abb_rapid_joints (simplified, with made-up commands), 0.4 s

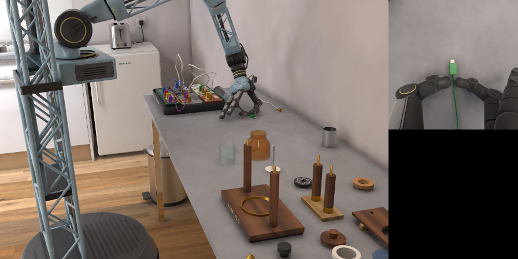R joints 13 65 22 89 -68 57 -133, 765 -108 8, -5 -51 -86, -99 -5 9, 7, tips 0 -17 158, 30 125 157, 0 13 160, -30 125 157. Torso joints 576. Base. Camera -250 -1659 599, 41 85 -33, 90 -44 -3
MoveAbsJ [12.9,65.1,22.5,89.1,-67.8,56.8,-132.9], v10, fine, tool0;
g_MoveTo 6.8;
Set_thumb [0.0,-17.1,157.8];
Set_index [30.3,124.8,156.9];
Set_middle [0.0,13.0,160.2];
Set_ring [-30.3,124.8,156.7];
Set_torso [576.3];
Set_base [0.0,0.0,0.0];

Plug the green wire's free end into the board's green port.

MoveAbsJ [12.9,65.1,22.5,89.0,-67.8,56.9,-133.0], v10, fine, tool0;
g_MoveTo 0.0;
Set_thumb [0.0,-12.3,157.8];
Set_index [30.3,125.1,156.7];
Set_middle [0.0,7.0,160.2];
Set_ring [-30.3,124.9,156.6];
Set_base [0.1,0.0,0.0];
